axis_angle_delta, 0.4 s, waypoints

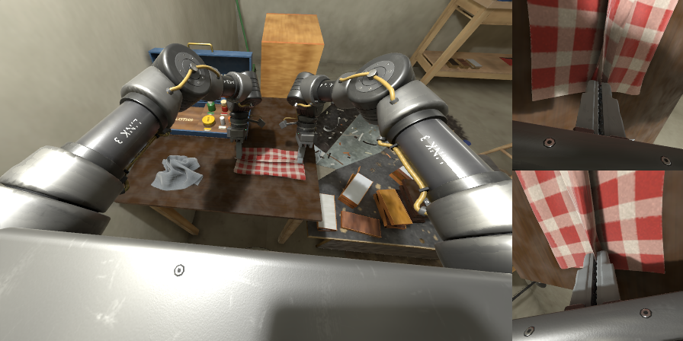R 535 -136 23, -48 0 -88, 88 -1 -48, 2. L 536 111 23, -48 1 -88, -88 1 48, 2. Head 5 58. Camera 119 6 586, 53 5 -85, 9 -100 0

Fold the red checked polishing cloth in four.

right position: 0.8 0.0 0.5; rotation: -0.03 -1.00 0.00 8.2; gripper: 3.0
left position: 0.8 0.0 0.5; rotation: 0.00 -1.00 0.00 8.3; gripper: 3.1
